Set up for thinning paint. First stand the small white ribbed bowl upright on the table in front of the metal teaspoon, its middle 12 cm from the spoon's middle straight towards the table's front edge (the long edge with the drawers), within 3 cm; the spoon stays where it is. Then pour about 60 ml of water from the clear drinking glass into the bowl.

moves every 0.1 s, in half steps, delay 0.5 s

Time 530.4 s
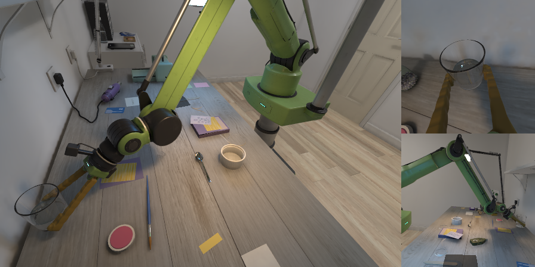C539 R417614305436556448436499577075e535482401

R593478549503498495500
R597488551506498495500
R595490552508496493500
R598490553506496492500
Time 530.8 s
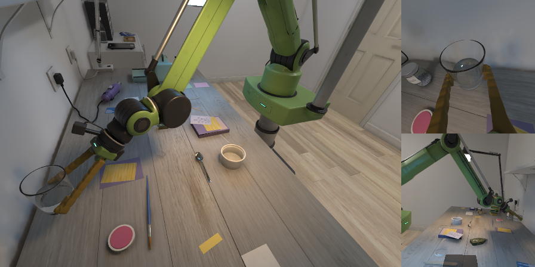C539 R426601310437557447435499576075e542469407

R597490551505498493500
R598490553505496493500
R598490553506496492500
R597492551508496493500
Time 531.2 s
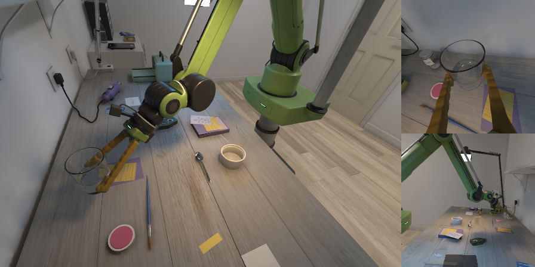C539 R446596321440561448434499575075e552456413

R597492551506496495500
R595490552505496493500
R598490553506496492500
R598492550508494493500
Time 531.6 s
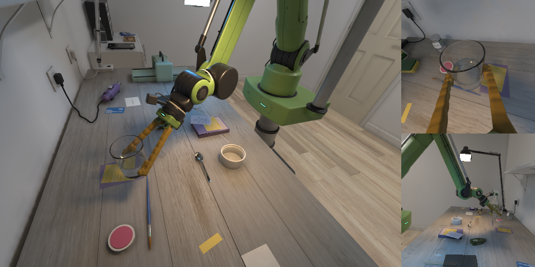C539 R467594332445566449432500573075e562446420

R597492551506494495500
R598490553505494493500
R598490550506494492500
R598490550508492493500
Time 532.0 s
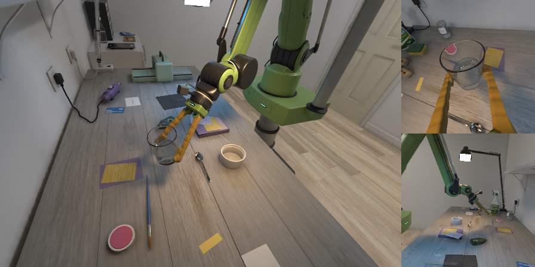C539 R488593344449570451430500571075e573438426

R598490553508492493500
R598494553508492493500
R598500550511492491500
R598512550517490486500
